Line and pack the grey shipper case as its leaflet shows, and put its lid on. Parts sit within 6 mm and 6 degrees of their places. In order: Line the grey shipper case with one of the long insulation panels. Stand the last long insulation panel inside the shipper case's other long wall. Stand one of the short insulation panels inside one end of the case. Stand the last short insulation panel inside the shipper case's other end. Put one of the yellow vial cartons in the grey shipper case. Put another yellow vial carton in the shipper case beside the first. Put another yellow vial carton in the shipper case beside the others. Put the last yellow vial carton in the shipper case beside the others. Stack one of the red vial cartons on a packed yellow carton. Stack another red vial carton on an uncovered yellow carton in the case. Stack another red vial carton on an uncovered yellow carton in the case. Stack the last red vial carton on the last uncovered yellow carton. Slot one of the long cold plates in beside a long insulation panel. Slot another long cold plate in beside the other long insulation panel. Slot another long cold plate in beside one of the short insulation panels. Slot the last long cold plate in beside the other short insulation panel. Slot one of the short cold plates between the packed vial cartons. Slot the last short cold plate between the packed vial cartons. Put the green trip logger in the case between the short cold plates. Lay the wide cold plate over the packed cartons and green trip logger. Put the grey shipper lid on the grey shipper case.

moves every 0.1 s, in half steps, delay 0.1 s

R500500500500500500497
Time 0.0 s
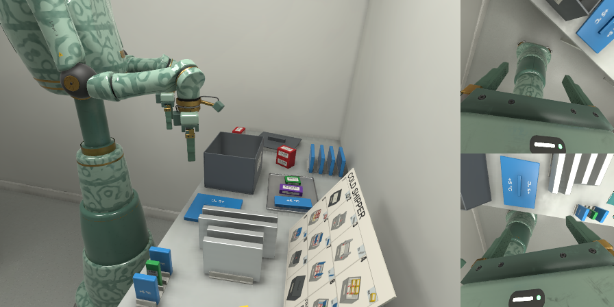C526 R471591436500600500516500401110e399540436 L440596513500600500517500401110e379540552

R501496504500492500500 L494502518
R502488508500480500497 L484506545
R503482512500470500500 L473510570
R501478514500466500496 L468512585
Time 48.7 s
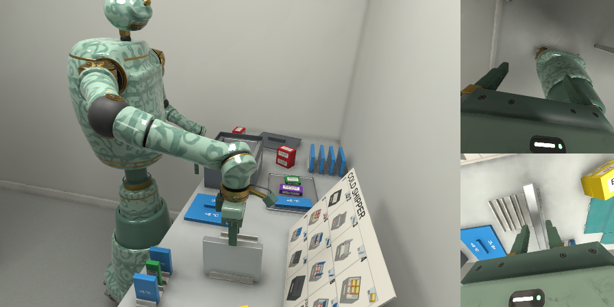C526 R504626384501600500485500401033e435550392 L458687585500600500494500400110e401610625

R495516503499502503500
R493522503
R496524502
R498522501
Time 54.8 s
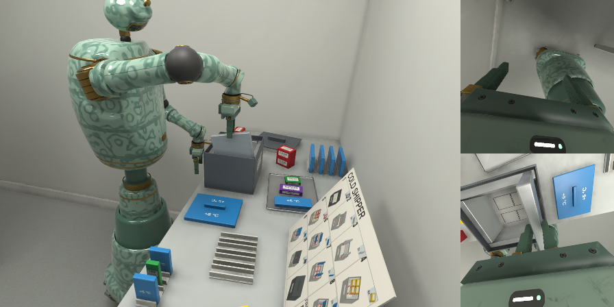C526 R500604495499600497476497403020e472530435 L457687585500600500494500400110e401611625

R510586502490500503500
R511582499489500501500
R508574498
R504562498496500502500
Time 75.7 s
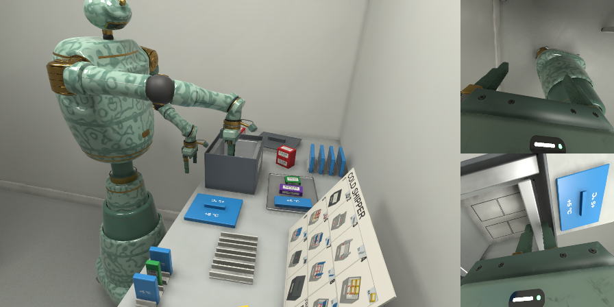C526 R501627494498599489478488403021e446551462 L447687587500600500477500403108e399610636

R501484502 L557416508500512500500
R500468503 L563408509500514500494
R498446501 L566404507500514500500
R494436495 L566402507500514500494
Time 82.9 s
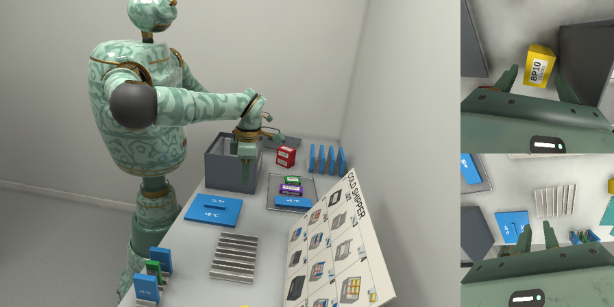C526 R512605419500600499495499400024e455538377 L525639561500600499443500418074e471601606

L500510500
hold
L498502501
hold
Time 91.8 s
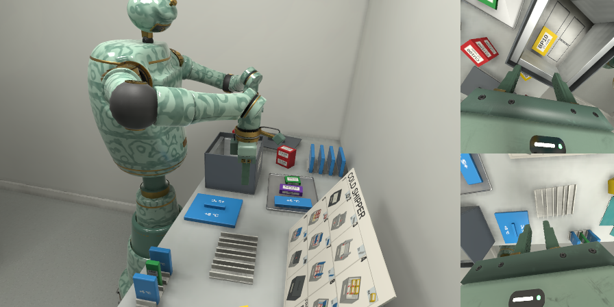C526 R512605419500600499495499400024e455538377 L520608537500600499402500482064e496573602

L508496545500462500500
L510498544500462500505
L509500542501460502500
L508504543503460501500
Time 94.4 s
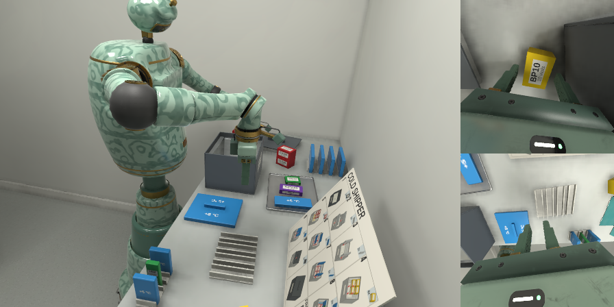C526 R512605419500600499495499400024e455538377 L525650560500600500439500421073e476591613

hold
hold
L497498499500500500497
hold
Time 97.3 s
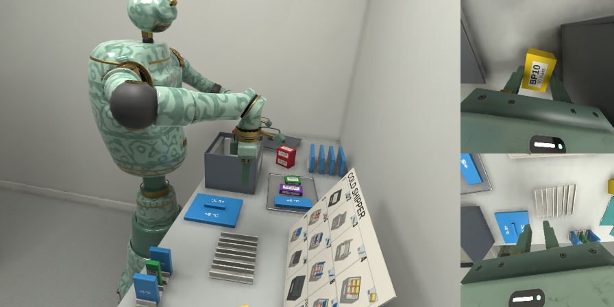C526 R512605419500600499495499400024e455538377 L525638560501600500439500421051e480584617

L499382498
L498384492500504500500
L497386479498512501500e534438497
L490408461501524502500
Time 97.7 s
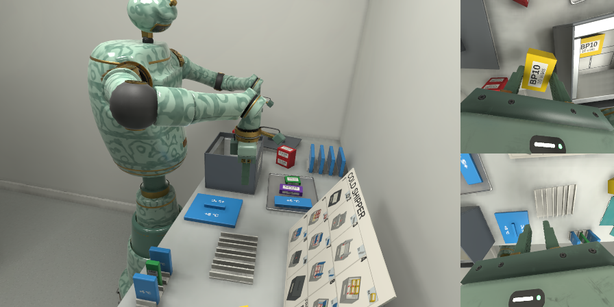C526 R512605419500600499495499400024e455538377 L525614559501600500437501422051e486570618

L486436443501534502500
L486458434500540500500
L486472434500540500500
L484480435500540500500
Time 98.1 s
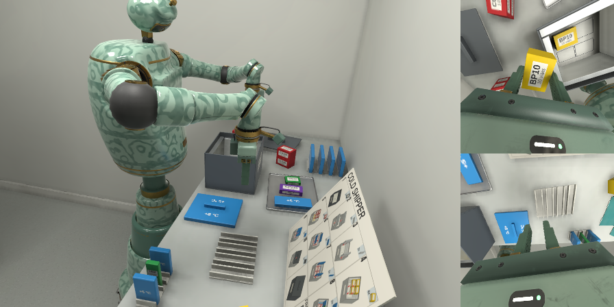C526 R512605419500600499495499400024e455538377 L522602547501600500420500440051e495564610

L483484433500540500500e531502445
L483490433500540500500e529508441
L483494433498540501500e525508441
L484498435498538501500e522508440
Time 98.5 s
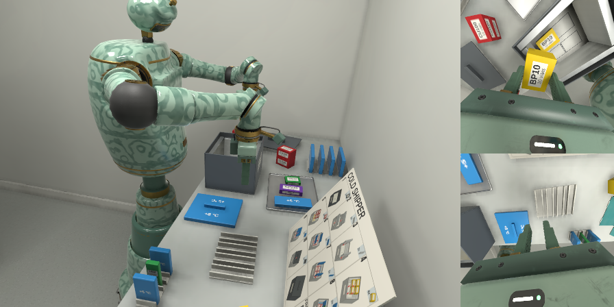C526 R512605419500600499495499400024e455538377 L519599533500600500406500465051e501565598

L484500435500538500500e520500441
L483506433500540500500e520498439
L485506432500540500500
L484510435498540501500
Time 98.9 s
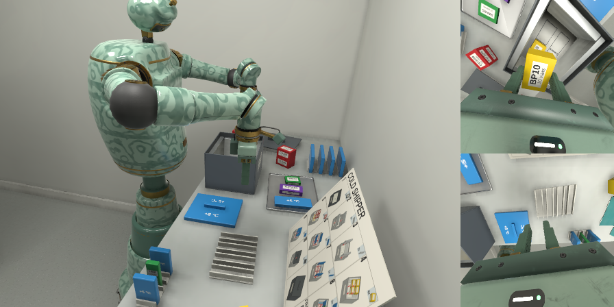C526 R512605419500600499495499400024e455538377 L516600519500600500400500494051e505565585

L486514438498538501500
L487524451500530500500
L490532465500520500500
L494524483499510498500
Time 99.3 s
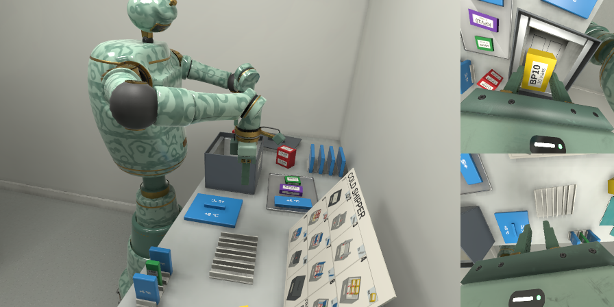C526 R512605419500600499495499400024e455538377 L513604507499600501402499518051e505570575

L497508495
hold
hold
L500528500
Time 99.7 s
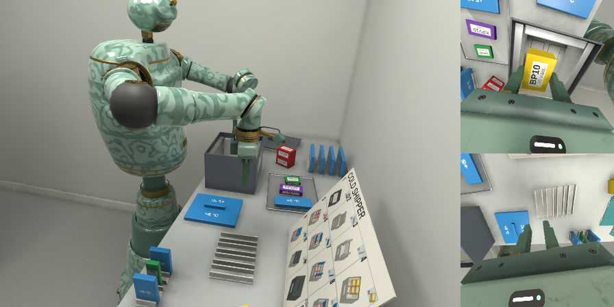C526 R512605419500600499495499400024e455538377 L513606506500600500402500521051e505572574

L499558498500502500500
L497580499
L497586499e460578495
L497584499497500499500
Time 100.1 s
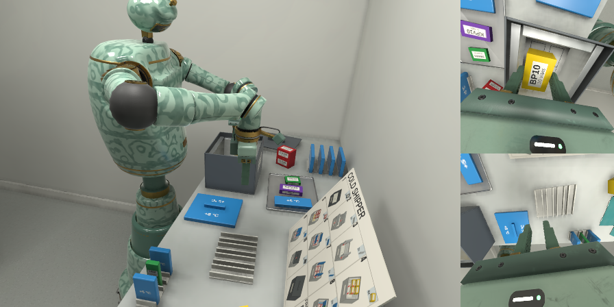C526 R512605419500600499495499400024e455538377 L513619505500600500402500522051e499585573

L497578499
L500570500
L502560499
L503552501e470536492
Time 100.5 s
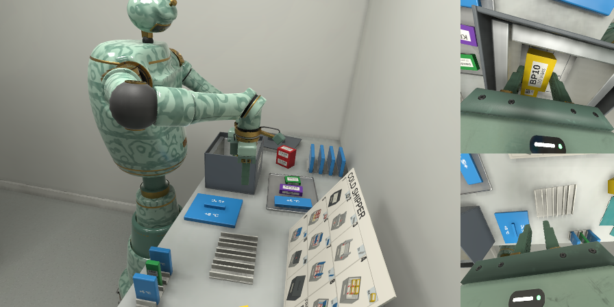C526 R512605419500600499495499400024e455538377 L513635505500600499402500522051e491596572

L501546502e471532494
L502534504
L502524504
L501512502
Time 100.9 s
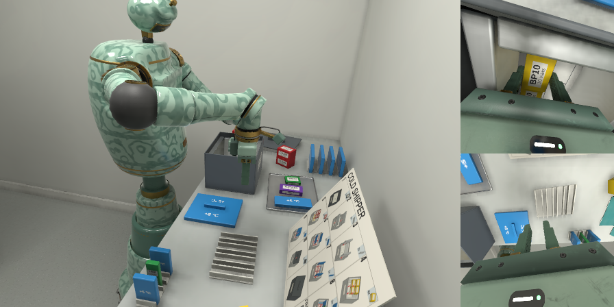C526 R512605419500600499495499400024e455538377 L513644505500600499402500522051e486601572

hold
hold
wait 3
L500496500
hold
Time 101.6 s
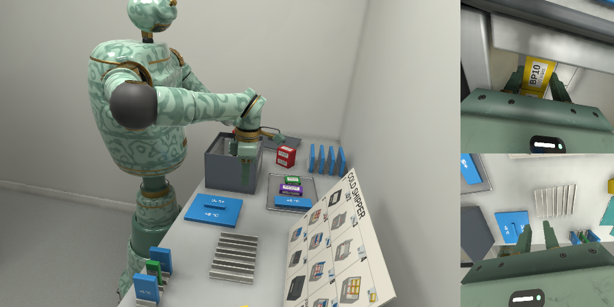C526 R512605419500600499495499400024e455538377 L513645505500600499402500522051e486601572

hold
hold
R498504483500488500503 L498500501500500500505
R498508463500476500507 L498498501
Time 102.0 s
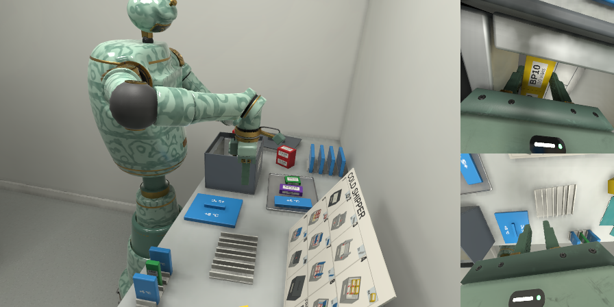C526 R512605418500600499498499400027e454539376 L513645505500600499402500522053e486601572

R497512448500468500500 L498488501
R496514442500464500503 L500474500
R495516440500462500500 L500450500
R495516440500460500504 L501426502
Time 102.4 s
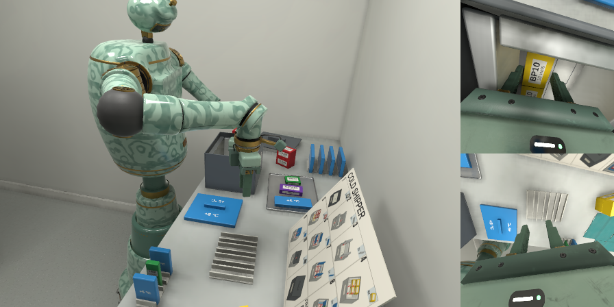C526 R511609407500600500523500403034e448542374 L513639505500600499402501522056e489599572

R496516442500460500500 L501404502
R496514442500460500504 L500394504e554424507
R496514442500462500500 L499404521501494502500e546426522
R496514442500462500504 L500420542501488502500e534432543
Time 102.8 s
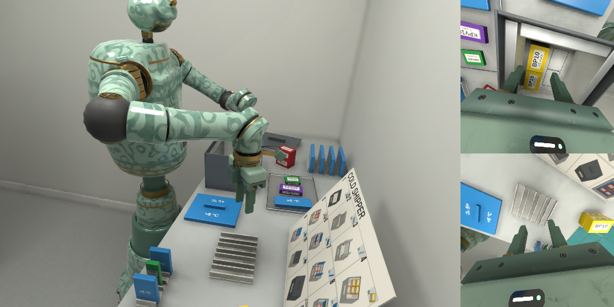C526 R510612394500600500550500413042e443544372 L513619507501600499402501520056e499584575

R496514442500462500500 L500450573501482502500e513452572
R496514442500460500504 L501476599501476502500e493472595
R496516442499460498500 L501490613501472502500e475484605
R497514444499462498503 L499494614501470502500e466486603
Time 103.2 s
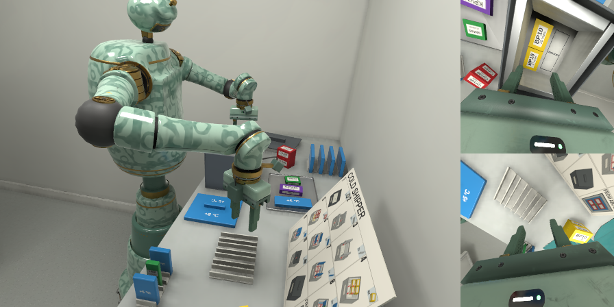C526 R510615382500600500572500431050e440546371 L514612525500600499400500505056e498577593

R498514441500462500500 L499492614501470502500e458484602
R495516440500462500504 L499492612501472502500e451482597
R496514442499462498500 L501492613501472502500e445480593
R496514442499462498504 L501492613501470502500e438478588
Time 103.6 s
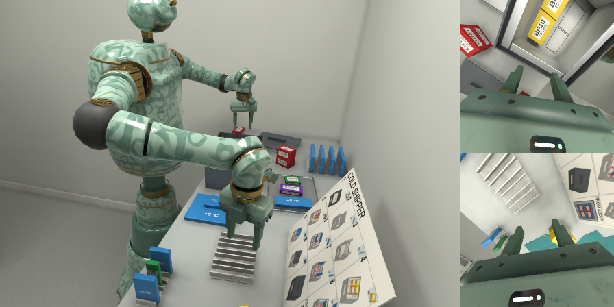C526 R509619369500600500588500453057e439546371 L514610549500600499401500484056e488574614

R496514442500460500500 L500494614501470502500e432478584
R498514441500460500504 L499492614502472499500e429474574
R496516442500462500500 L500492611503472501500e428472568
R495514440497462499503 L501492613501470502500
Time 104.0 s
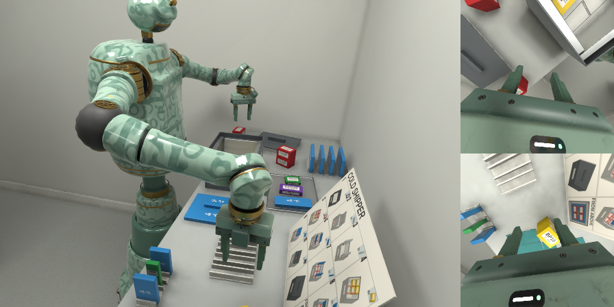C526 R509622357500600501598501480065e441548372 L514609572500600500407500464056e473569630

R496514442499460498500 L501492613501470502500
R498516441499460498504 L499492614502472499500
R498522441500462500500 L500492611502472499500
R497530444500464500500 L500492609500472500500
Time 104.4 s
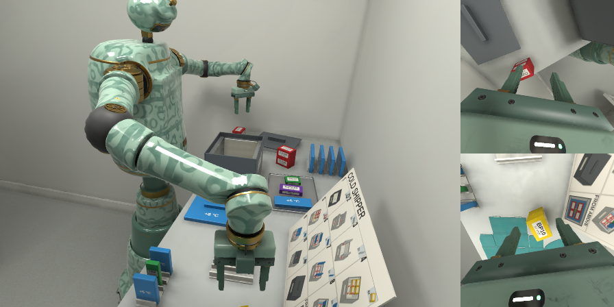C526 R508626344500600501600500508072e445550373 L514607596500600500417500445056e458560641

R497542457499470498500 L500492611500472500500
R499550474497480499500 L500492609502472499500
R499534489 L499494594503476501500
R500514496 L500494573500482500500
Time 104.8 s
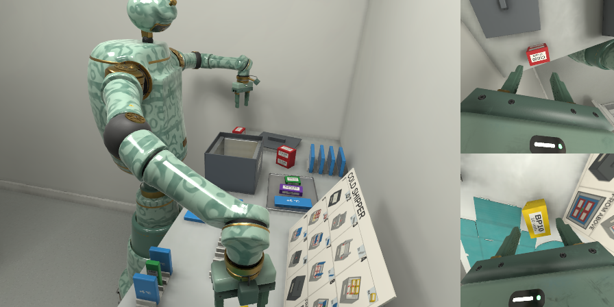C526 R508634338500600500597500523072e451555375 L514606618500600500429500430056e448550645

L501498539500490500500
L500498513
hold
hold
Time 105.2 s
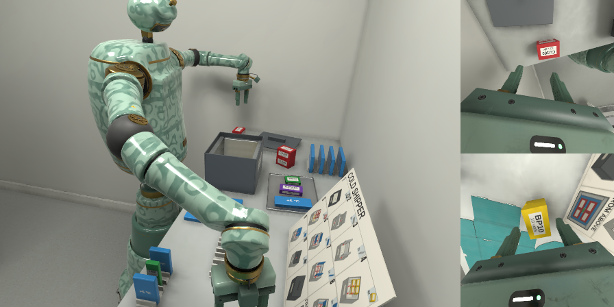C526 R508635337500600500597500523072e451555375 L514605623499600500432500427056e446548645

hold
hold
R500508496
R501518493502502499500
R500526496
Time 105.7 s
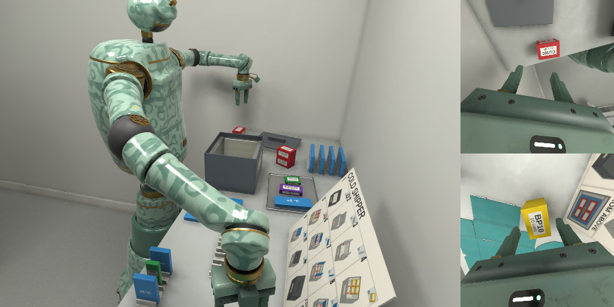C526 R508636337500600500597500522072e453556376 L514605623500600500432500427056e446548645

R500524500
R498518501
R500510500
hold
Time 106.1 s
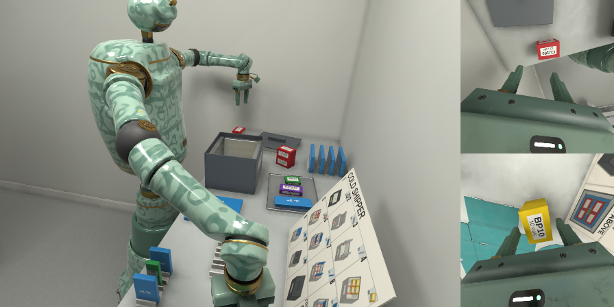C526 R508640337500600501598500522072e454559377 L514605623500600500432500427056e446548645

R500502500
hold
R497500499500500500497
hold
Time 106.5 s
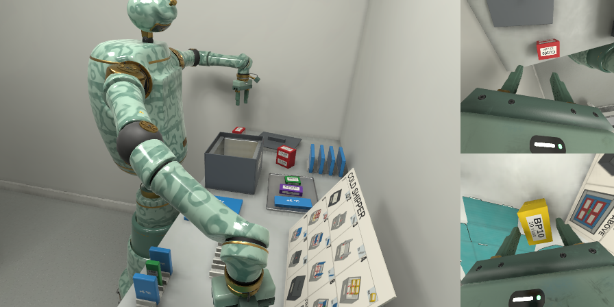C526 R508641337500600501598500522071e455559377 L514605623500600500432500427056e446548645

R500498500500500500497
R500498500500500500497
R500498500500500500497
R500500500500500500497
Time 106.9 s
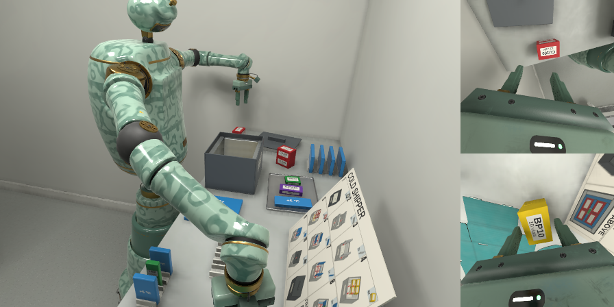C526 R508641336500600501598500522065e455559377 L514605623500600500432500427056e446548645

R500500500500500500497
R498500501500500500497
R498498501500500500497
R500498500500500500497
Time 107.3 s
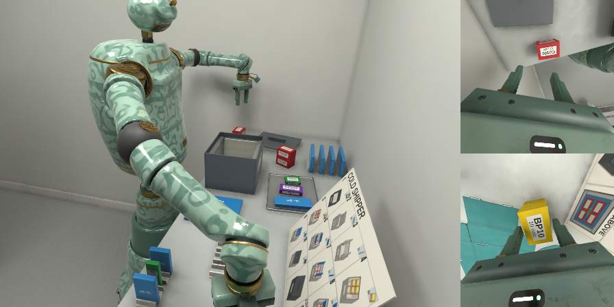C526 R508641337500600501598500522059e455559377 L514605623499600500432500427056e446548645

R500500500500500500497
R500500500500500500497
R500500500500500500497
R498498501500500500497
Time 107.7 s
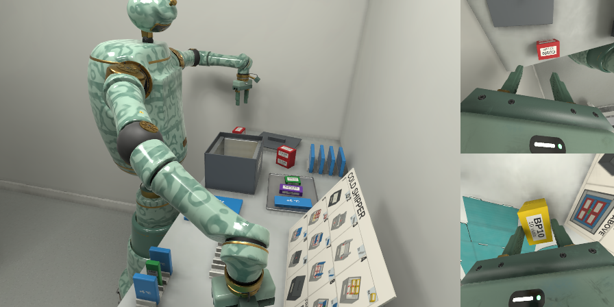C526 R508641336500600501598500522053e455559378 L514605623500600500432500427056e446548645

R498498501500500500497
hold
R500500500500500500497
R500500500
hold
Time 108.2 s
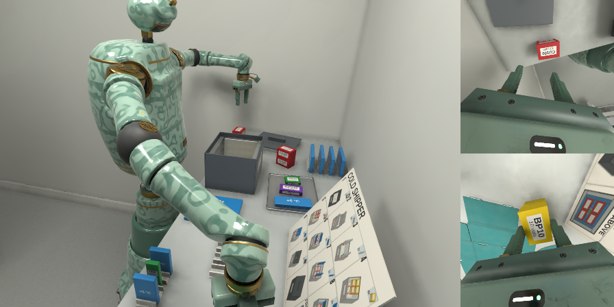C526 R508641337500600501598500522051e455559378 L514605623500600500432500427056e446548645

hold
R500478509
R498456523500502500500e464460480
R496448555500504500500e443452474
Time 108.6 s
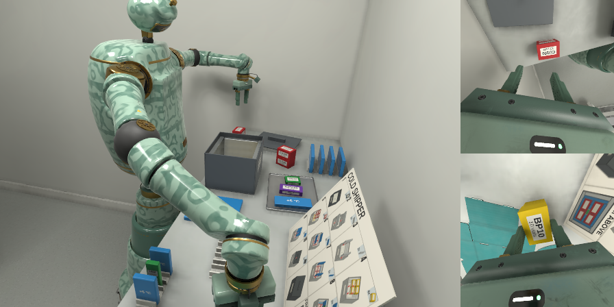C526 R508637339500600500598500522051e451555375 L514605623499600500432500427056e446549645

R494454588500506500500e439460476
R496454602500506500500
R496456606500506500500
R496456606500508500500
